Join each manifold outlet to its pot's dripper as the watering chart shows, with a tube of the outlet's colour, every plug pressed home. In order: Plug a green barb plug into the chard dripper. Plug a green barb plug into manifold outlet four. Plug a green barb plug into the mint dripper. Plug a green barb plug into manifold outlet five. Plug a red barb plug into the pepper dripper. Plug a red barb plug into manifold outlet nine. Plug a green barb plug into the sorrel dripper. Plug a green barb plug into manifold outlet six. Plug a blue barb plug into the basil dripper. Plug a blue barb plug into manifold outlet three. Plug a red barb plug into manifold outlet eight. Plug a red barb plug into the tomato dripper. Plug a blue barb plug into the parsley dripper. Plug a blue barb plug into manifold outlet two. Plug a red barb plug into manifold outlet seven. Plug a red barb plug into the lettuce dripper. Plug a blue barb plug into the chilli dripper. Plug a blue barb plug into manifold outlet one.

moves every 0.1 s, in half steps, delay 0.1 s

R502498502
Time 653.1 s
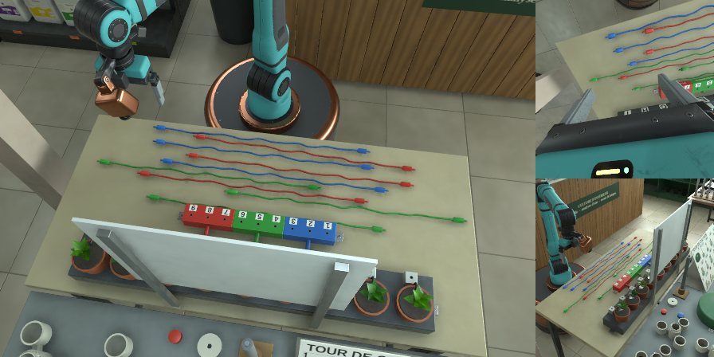C561 R416694416500600500599500483110

E490509
E467529
E440551
E425564
E433557
hold
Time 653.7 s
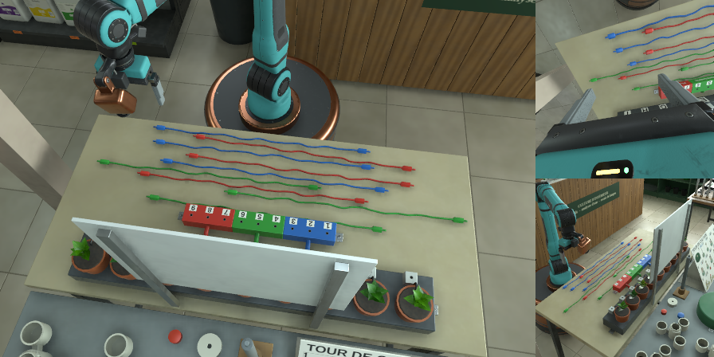C561 R416695416500600500599500483110

hold
hold
hold
hold
hold
hold
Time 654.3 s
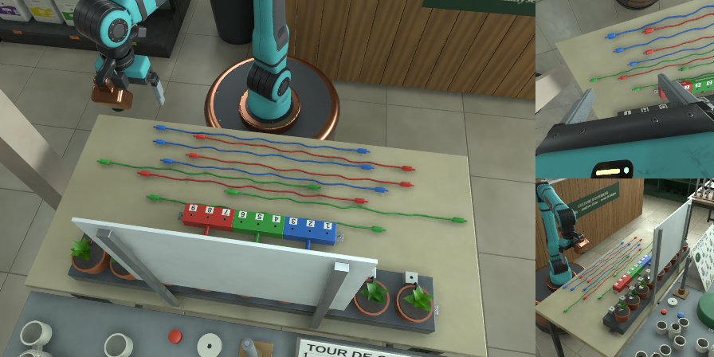C561 R416695416500600500599500483110

R536492510492500501500
R574488520484500503500
R619480532472500505500
R643478539465500506500
R653476541455498508500
R658476544449498509500
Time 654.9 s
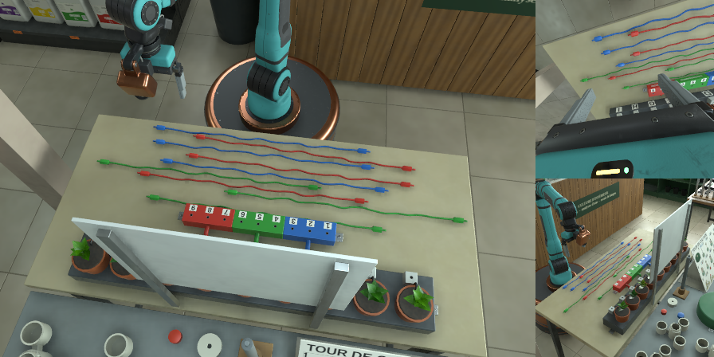C561 R436692421497599484599500483110

R658476544445498509500
R655478546442498507500
R638480540448498506500
R620484537454498505500
R604486532460498504500
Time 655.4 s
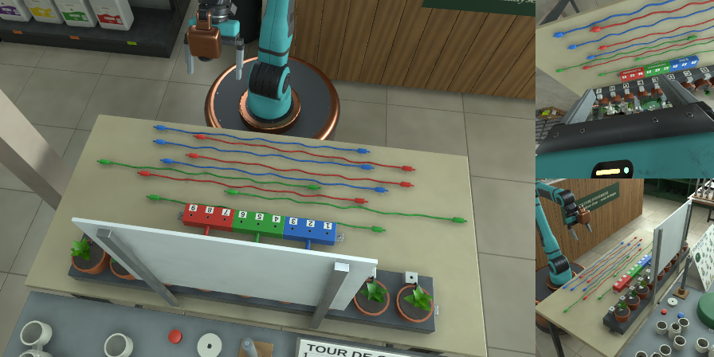C561 R469687430491584447599501484110

R594488528466498503500
R583488523472498502500
R574490519476498502500
R570492517478498501500
R567492516482500501500
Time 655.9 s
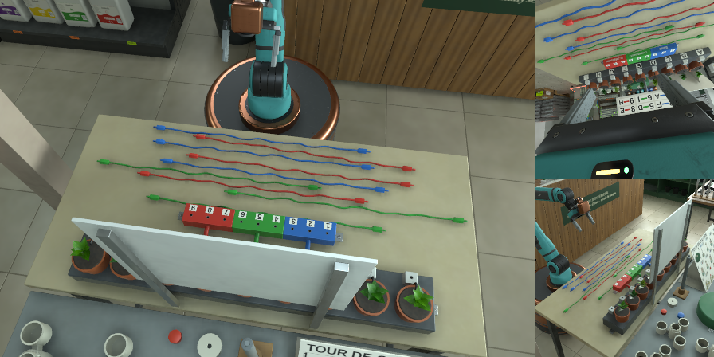C561 R487685436488570429599501485110

R563492517484500500500
R563494514486498500500
R559494515486498500500
R556494511488498502500
R544496507
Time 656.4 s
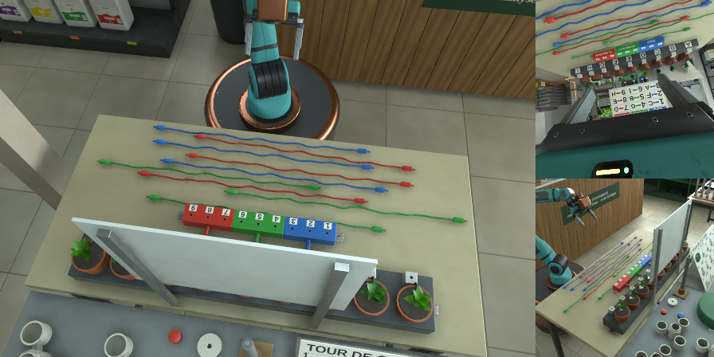C561 R501684439488561421599500485110

R529496504
hold
hold
hold
hold
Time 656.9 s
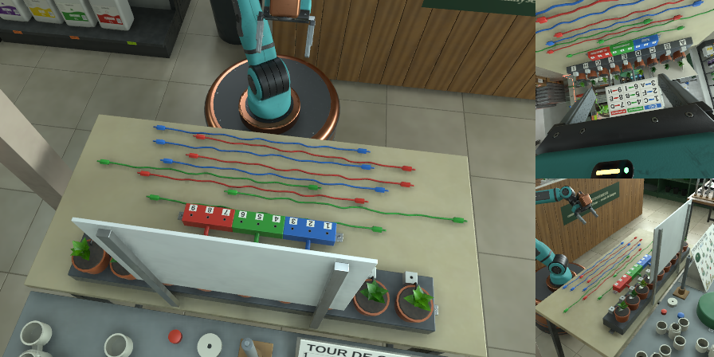C561 R505683440488559420599500485110

hold
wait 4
R488508488506500499460
R470516476512500498460
R456524464520500497460
R452524461522500497460
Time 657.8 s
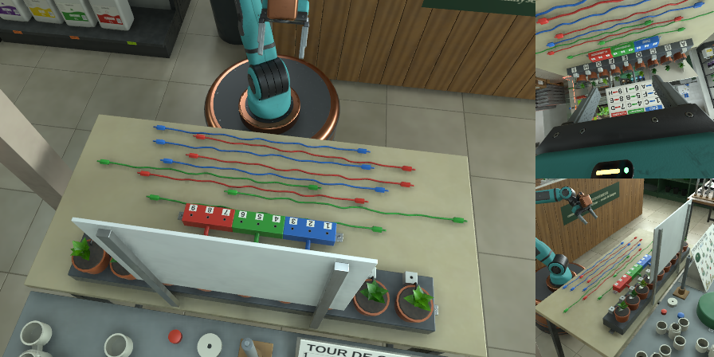C561 R502685438489562423599500485070

R449524459526500496463
R447526457528500496500
R439532452536500495500
R431538445544502494500
R425540440552498495500
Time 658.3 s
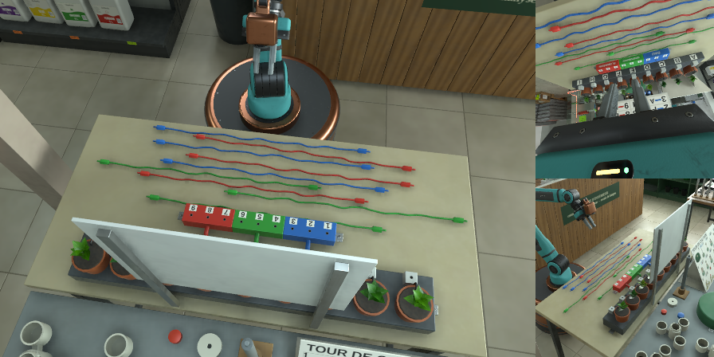C561 R490691429492578438599499486025

R422546435558488496500
R418548433564474497500
R417552432568462500500
R419554434568452503500
R423554437568444507500
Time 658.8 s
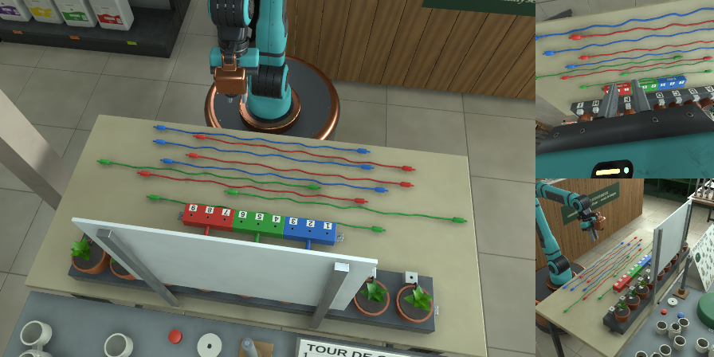C561 R473702414500598479600500502025

R427552442565440512500
R431550445560436519500
R432550448554432524500
R433550451548428527500
R430550451541424530500
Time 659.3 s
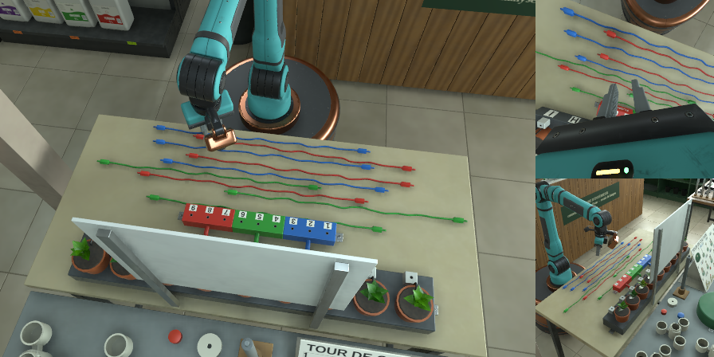C561 R457714401488597522588500548025

R425550451532422529500
R419548451520418526500
R410550449510414518500
R403552447503410510500
R393560440500412504500
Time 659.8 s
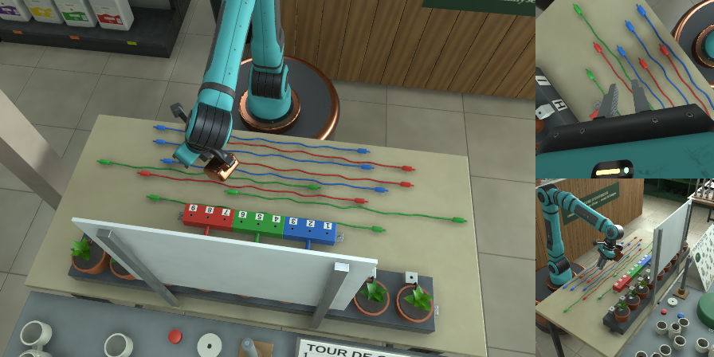C561 R439725390457587522545499589025

R387568437499418503500
R401570442497436503500
R425566454496460503500
R457546470498480502500
R478524484498492502500
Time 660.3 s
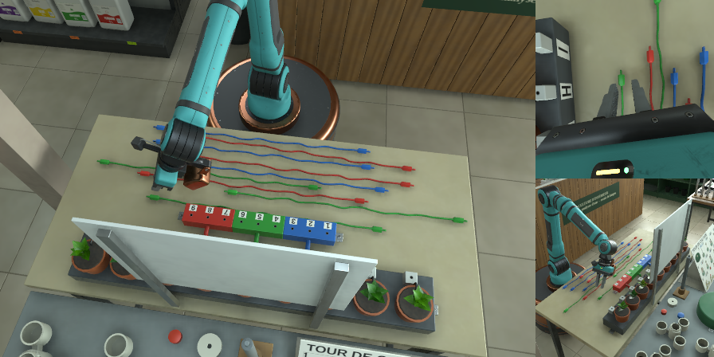C561 R418741378451587499498499600025

R494508494
hold
hold
hold
hold
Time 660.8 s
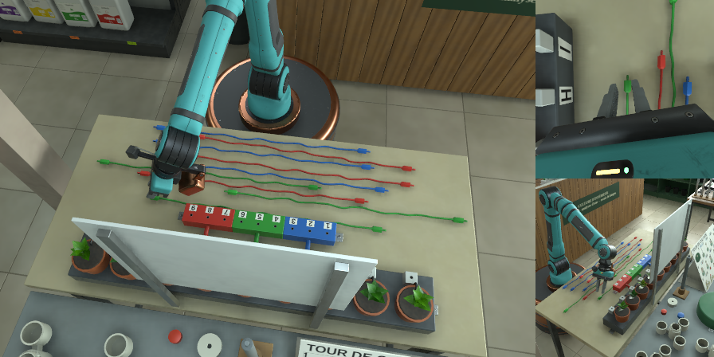C561 R416743377450587498496500600025

hold
hold
R500496502
R500496504
hold
R502496502
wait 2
R502520502
R502540502
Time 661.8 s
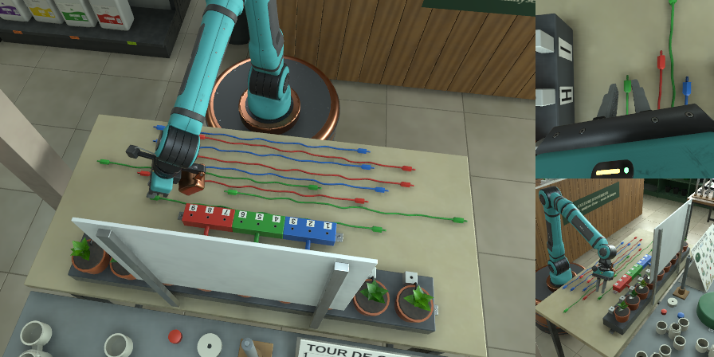C561 R416743377450587498496500600025

R502554500
R502548500
R502536502
R502522502
R502510500
